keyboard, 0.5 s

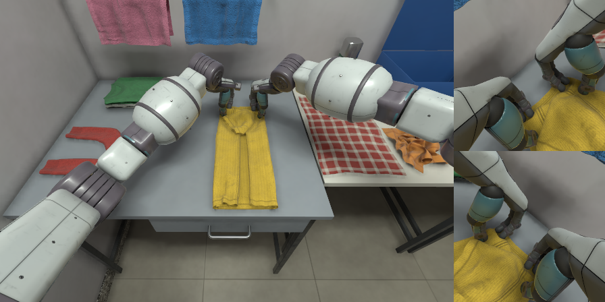R 123 552 703, -3 100 0, -27 -1 96, 25, tips 20 34 153, 30 80 155, 6 79 154. L -5 552 712, 3 100 0, -27 1 -96, 27, tips 21 -34 153, 30 -82 154, 6 -81 154. Base. Head 0 49. Camera 1355, 0 75 66, 100 0 0

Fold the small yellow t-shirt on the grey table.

R> f1 s6 x14 thumb 0 3 0 index 0 -8 0 middle 0 -7 0 L> f1 s6 x13 thumb 0 -5 0 index 0 5 0 middle 0 6 0
